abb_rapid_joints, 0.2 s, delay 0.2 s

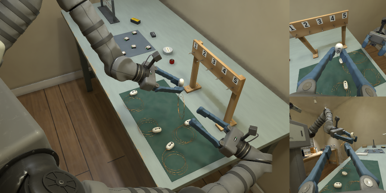R joints 49 25 -35 35 -87 144 -154, 571 -194 200, -24 90 35, 97 25 0, 47. L joints 126 4 -144 112 20 -45 -42, 620 -58 227, 74 -47 -49, -62 -75 -23, 17. Camera 41 -497 870, 48 53 -70, 73 -68 -1
T_ROB_R: MoveAbsJ [49.0,25.1,-34.9,34.7,-87.2,144.4,-154.1], vmax, fine, tool0;
T_ROB_R: g_MoveTo 46.7;
T_ROB_L: MoveAbsJ [125.9,4.5,-144.4,112.4,19.5,-44.9,-42.2], vmax, fine, tool0;
T_ROB_L: g_MoveTo 17.0;

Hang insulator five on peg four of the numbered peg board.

T_ROB_R: MoveAbsJ [49.6,25.1,-35.9,33.5,-87.9,146.0,-156.0], vmax, fine, tool0;
T_ROB_L: MoveAbsJ [120.0,-12.8,-142.8,89.4,57.5,-51.9,-61.4], vmax, fine, tool0;
T_ROB_L: g_MoveTo 10.8;
